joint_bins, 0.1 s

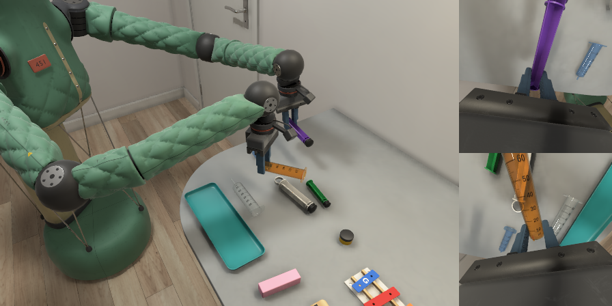R joints 73 24 -65 76 -115 103 52, 950 -116 91, 5 -7 -100, -13 -99 6, 28. L joints 72 21 -61 71 61 -101 -8, 979 106 90, 8 3 -100, -75 -65 -8, 18. Torso joints 599. Camera 1125 -788 715, -29 71 -64, 94 34 -5

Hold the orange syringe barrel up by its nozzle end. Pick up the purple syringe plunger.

129 129 126 129 128 126 113 0 129 130 127 129 127 130 119 0 128
